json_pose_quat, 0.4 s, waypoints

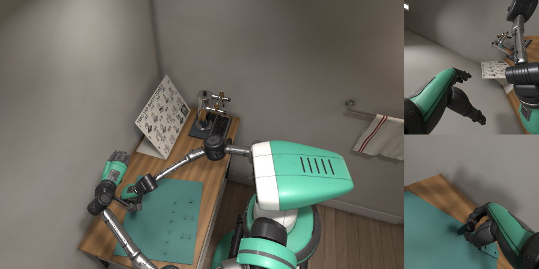R 644 35 876, 1 0 -100, 99 16 1, 20, tips 15 30 124, 24 66 126, 6 64 125, -9 41 62, -20 39 55. L 642 29 1161, 42 -50 -76, 14 86 -49, 96, tips 15 12 123, 21 -106 124, 4 -106 125, -13 -107 122, -28 -104 102. Base. Camera 169 502 2084, 18 -62 -76, -95 -30 2
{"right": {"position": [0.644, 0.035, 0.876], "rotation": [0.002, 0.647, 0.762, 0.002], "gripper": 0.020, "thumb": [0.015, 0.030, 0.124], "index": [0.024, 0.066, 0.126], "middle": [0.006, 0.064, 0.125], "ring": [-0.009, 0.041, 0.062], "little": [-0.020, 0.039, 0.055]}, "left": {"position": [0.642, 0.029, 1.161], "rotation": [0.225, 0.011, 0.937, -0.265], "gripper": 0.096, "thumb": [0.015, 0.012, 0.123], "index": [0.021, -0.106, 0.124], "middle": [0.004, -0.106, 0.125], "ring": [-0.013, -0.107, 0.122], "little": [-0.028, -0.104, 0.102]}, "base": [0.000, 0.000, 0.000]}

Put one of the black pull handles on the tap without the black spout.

{"right": {"position": [0.643, 0.035, 0.902], "rotation": [0.003, 0.647, 0.762, 0.002], "gripper": 0.005, "thumb": [0.017, 0.045, 0.119], "index": [0.023, 0.056, 0.122], "middle": [0.006, 0.057, 0.122], "ring": [-0.010, 0.041, 0.058], "little": [-0.020, 0.040, 0.053]}}
